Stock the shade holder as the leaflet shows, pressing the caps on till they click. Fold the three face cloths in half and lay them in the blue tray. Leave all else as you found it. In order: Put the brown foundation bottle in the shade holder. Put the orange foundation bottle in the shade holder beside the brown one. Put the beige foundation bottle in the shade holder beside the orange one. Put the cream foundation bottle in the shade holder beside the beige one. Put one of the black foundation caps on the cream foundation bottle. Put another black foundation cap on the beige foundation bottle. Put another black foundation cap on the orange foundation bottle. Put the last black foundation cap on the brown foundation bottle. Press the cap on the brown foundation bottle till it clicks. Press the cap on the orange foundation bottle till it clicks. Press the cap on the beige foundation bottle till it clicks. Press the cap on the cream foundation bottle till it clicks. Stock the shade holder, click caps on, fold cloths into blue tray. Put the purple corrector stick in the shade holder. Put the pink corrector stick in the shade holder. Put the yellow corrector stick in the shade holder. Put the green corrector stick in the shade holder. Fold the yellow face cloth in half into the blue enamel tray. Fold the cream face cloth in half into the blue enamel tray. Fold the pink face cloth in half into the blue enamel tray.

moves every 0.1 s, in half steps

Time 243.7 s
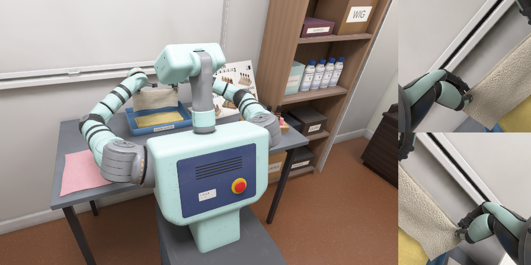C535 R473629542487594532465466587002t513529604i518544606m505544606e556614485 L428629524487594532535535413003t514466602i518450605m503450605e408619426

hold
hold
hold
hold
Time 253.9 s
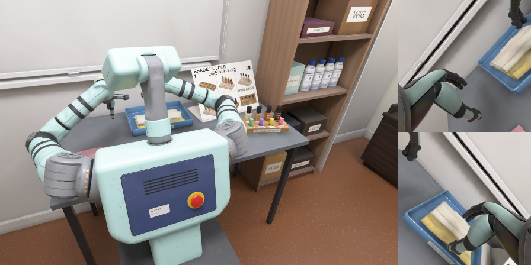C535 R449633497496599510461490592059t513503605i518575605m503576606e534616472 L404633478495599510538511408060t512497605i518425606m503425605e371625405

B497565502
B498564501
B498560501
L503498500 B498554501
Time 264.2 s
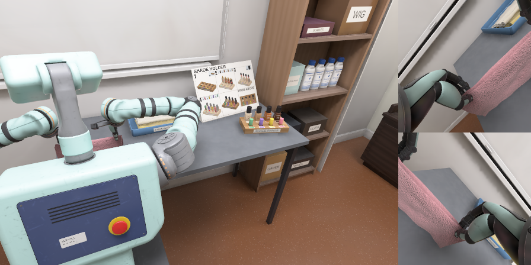C535 R421641445500600502462498592004t513528604i517545605m507544605e497609452 L375641427499600502538502408003t514466603i520450604m503450604e319620376

R480468551510500503500e492520501 L480468549510500503500
R479478556510500503500i499482491 L479478553510500503500e517536511
R476484556512500505500 L478484554512500505500e519542511
R476484556512500505500 L478486554512500505500e522540511
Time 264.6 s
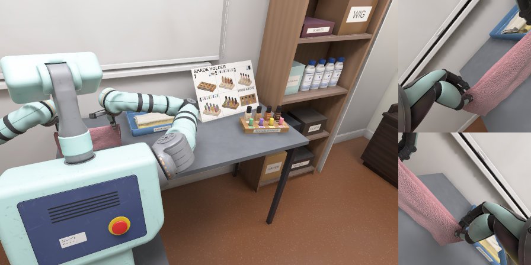C535 R415636457497600508462491592004t514528604i518545605m507545606e495613452 L370636439497600509538509408003t514466602i520450605m503450605e322624379

R478484554512500505500 L479484553512500505500e524536512
R479484556512500505500 L479484553512500505500
R479484556512500505500 L479486556512500505500i496517493
R478486557512500505500 L478484557512498505500t502478489
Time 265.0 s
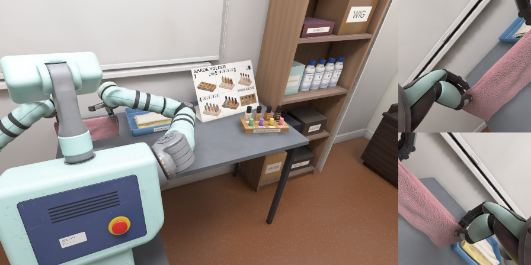C535 R410633470494599516462483591004t514528604i518545605m508545606e492617452 L365633452494599516537517409003t514465602i519450605m503450605e326629382

R476486556513500506500 L478484554512498505500
R476484556513500506500 L479484553512500505500i500518492m501509496
R478484554512500505500m497488494 L478484554512500505500t504478489
R480486551510500506500 L479484550512500505500
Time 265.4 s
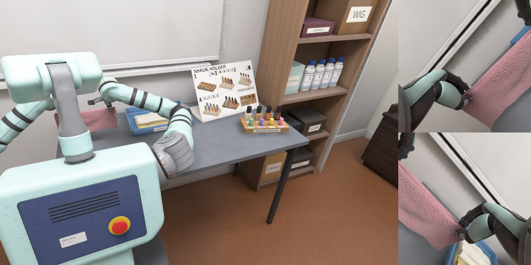C535 R404630484491597523463475590004t514529604i519546605m508545606e487619452 L359630465491597522537524410003t514465602i519450605m504450605e329629385

R481486547510498506500 L481486547512500505500m500510496
R484486541510498503500 L484488541510500503500
R485488537509500502500 L486488535509500502500t502477488
R488490529507500504500 L488490529507500504500
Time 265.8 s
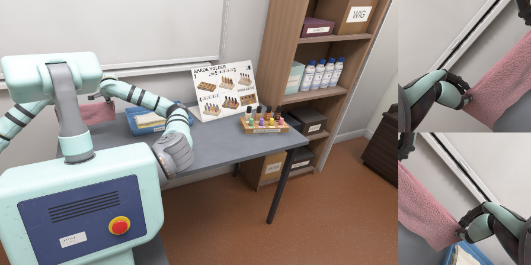C535 R400627494489595529463469588004t514529604i519546605m508545606e484618452 L355627475488595528537531412003t514465602i520450605m504450605e331627387

R491492524 L492492522507500504500m500510495
R493494518504500501500 L494492516
R495494509504500501500 L497494510
R499494502
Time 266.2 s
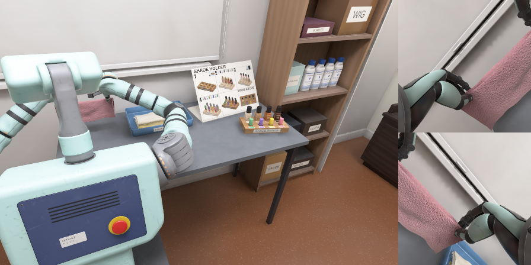C535 R398626498488594531464467587004t514529604i519546605m508545606e482618452 L353626480487594531536533413003t514465602i520450605m503450605e332626389

R501496498502500501500 L501496498503502500500
hold
L500496497
hold
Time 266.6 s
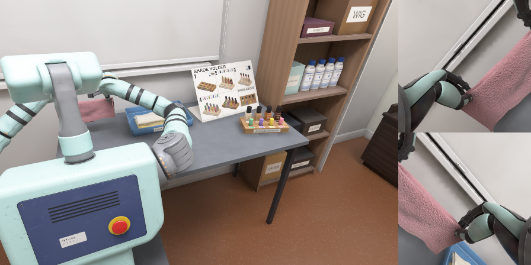C535 R398626499487594532464466587004t514529604i519546605m508545606e482618452 L353626480487594532536534413003t514465602i520450605m503450605e332626388

hold
hold
hold
hold
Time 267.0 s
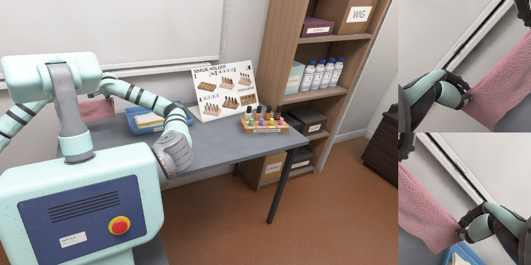C535 R398626499487594532464466587004t514529604i519546605m508545606e482618452 L353626480487594532536534413003t514465602i520450605m503450605e331626388

hold
hold
B500499500
B500493500
B501483500
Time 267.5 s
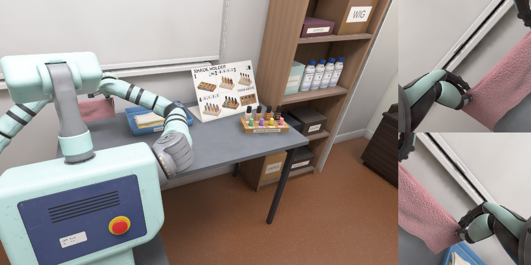C535 R399626499488594532464466587004t514529604i519546605m508545606e483618452 L354626480488594532536534413003t514465602i520450605m503450605e333626389

B501472500
B501461500
B501452501
R506496500 B502446501
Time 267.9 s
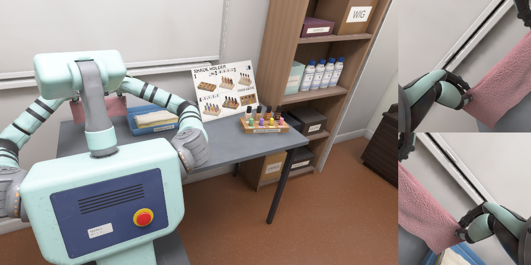C535 R411626504488594532464466587004t514529604i519546605m508545606e498618459 L366626486488594532536534413003t514465602i520450605m503450605e348626396

B502441500
B502437500
B502435500
B502435500
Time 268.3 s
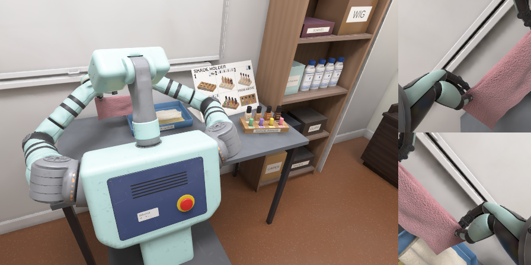C535 R435626516487594532464466587004t514529604i519546605m508545606e523618470 L390626497488594532536534413003t514465602i520450605m503450605e372626407

B502437500
B502442501
B502448501
B501455500
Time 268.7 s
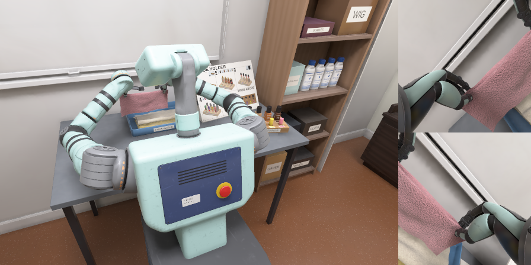C535 R463626528487594531464466587004t514529604i519546605m508545606e546618481 L418626509487594532536534413003t514465602i520450605m503450605e396626417

B501464500
B501475500
B500486500
hold
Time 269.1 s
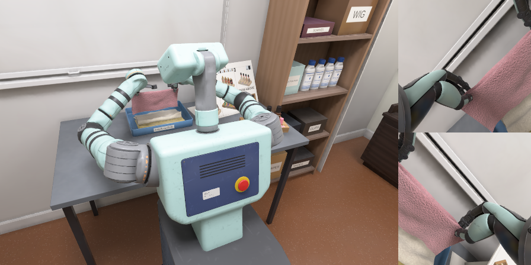C535 R474626533487594531464466587004t514529604i519546605m508545606e557618486 L429626514487594532536534413003t514465602i520450605m503450605e407626422

hold
hold
hold
hold
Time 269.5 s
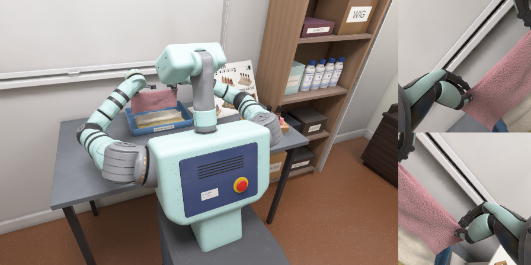C535 R473626532487594532464466587004t514529604i519546605m508545606e557618486 L428626514487594532536534413003t514465602i520450605m503450605e407626422

hold
hold
hold
hold
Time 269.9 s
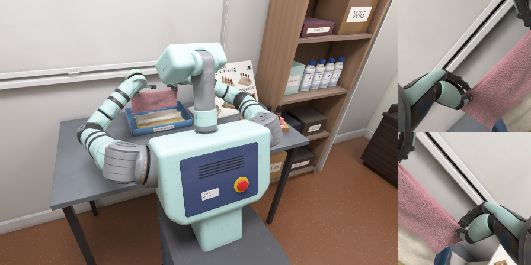C535 R473626533487594532464466587004t514529604i519546605m508545606e557618486 L428626514487594532536534413003t514465602i520450605m503450605e407626422

hold
hold
hold
hold
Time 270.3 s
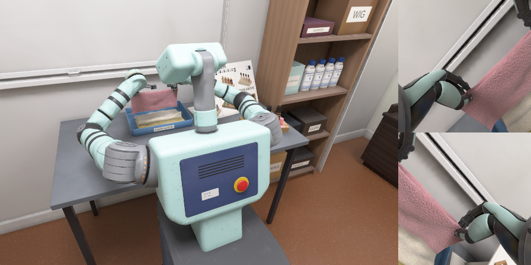C535 R473626533487594532464466587004t514529604i519546605m508545606e557618486 L428626514487594532536534413003t514465602i520450605m503450605e407626422

hold
hold
R502498504502500501500 L500498503502500501500
R499500510504500501500 L499500510504500501500
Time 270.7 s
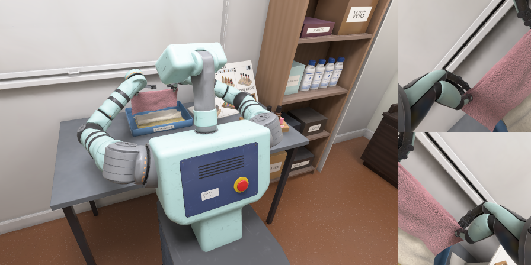C535 R473627534487594532464465586004t514529604i519546605m508545606e557618486 L428627515487594533536535414003t514465602i520450605m503450605e407626422

R497502516506500502500 L499502517506500502500
R499502520507500504500 L496504520507500504500
R498504524509500505500 L498504524509500505500
R498506527512500505500 L498504527510500503500
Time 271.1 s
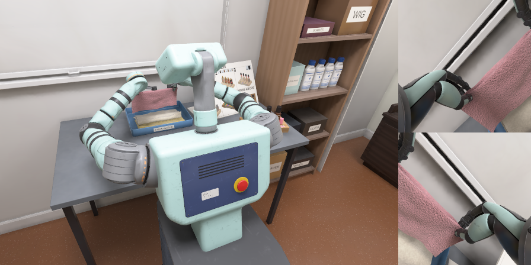C535 R472628539485591538465459584003t514529604i519546605m508545607e557619486 L427628520484591538535541416003t514465602i520450605m503450605e408626423

R498506530512500505500 L497504529512500505500
R496506533512500505500 L496506533512500505500
R496508533513500506500m496487493 L496508533513500506500
R497510531513500506500 L496510533513500506500
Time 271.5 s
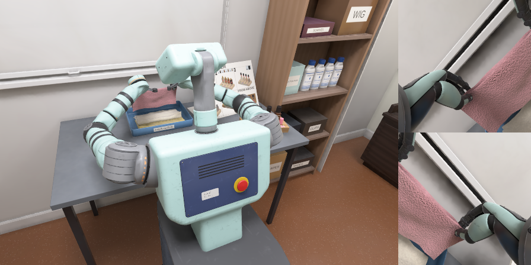C535 R471630547481587545467451580003t514529604i519546606m508546607e556621486 L426630528481587545533549420002t514464602i520450605m503450605e411627425

R497514529512500505500 L495516530512500505500
R497520526512498505500 L497522526512500505500t502478489
R497528519i497480490 L499528517509500502500
R499534507503500503500 L499532507504500501500
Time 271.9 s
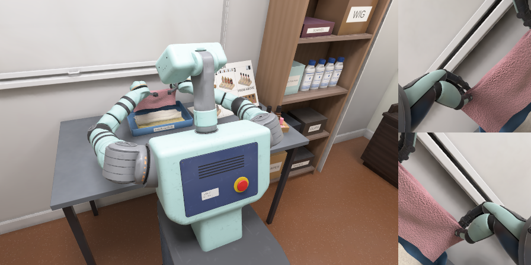C535 R470635553479584550467446577003t514530604i519547606m508546607e556624485 L425635534479584551532555423002t514464602i520449605m503450605e414629426

R501534496 L501534496
R505532488500500500500e503514497 L503532487498500499500
R508530481496500499500 L507530480494500498500
R512526473493500496500 L511526475494500498500e495512490
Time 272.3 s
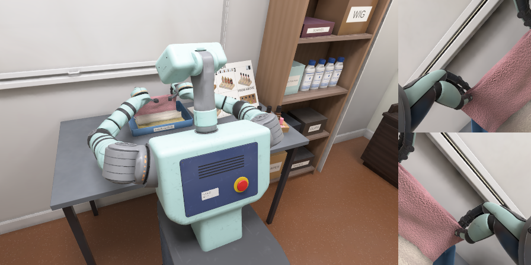C535 R471644550479585549467447578003t514530604i519547606m508546607e557628484 L426644531480585549533553422002t514464602i520449605m503450605e413634424

R512524471493500496500 L512524471494500498500e493512489
R512524471494500498500i497480490 L512524471493500496500e495514490
R512522471493500496500 L512522471493500496500
R512522471490500497500 L511522468491500498500
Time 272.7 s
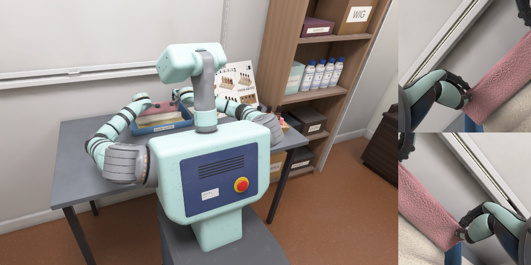C535 R473650545482587545466452581003t514530604i518547606m508546607e561631483 L428649526482587545534549419002t514464602i520449605m503450605e411637421

R511518468491500498500 L511520468490500497500
R513518466493500496500 L513518469491500495500
R513516469491500495500 L513516469493500496500
R513514469490500497500 L513514469491500498500
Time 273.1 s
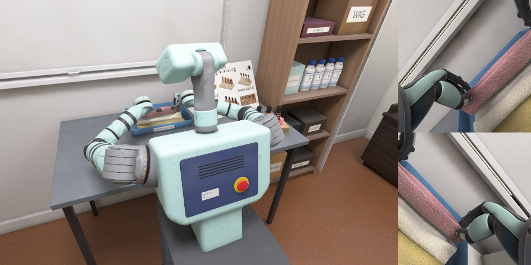C535 R476654538484591539465458584003t514529604i518546606m508545607e564634482 L431654519484591539535542416003t514465602i520450605m503450605e411641418

R512512471493500496500 L512512471491500498500
R511508475494500498500e506500500 L510510472493500496500t502477488
R509506476494500498500i498480490 L509506476494500498500
R508504478494500498500 L508504481494500498500
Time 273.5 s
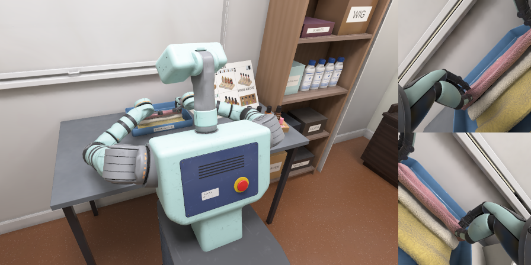C535 R479658532486593534464463586003t514529604i518546606m508545606e566635482 L434658513486593534536536414003t514465603i520450605m503450605e410644416

R506504484494500498500 L506502484
R505502488 L505500488496500499500
hold
L501498496
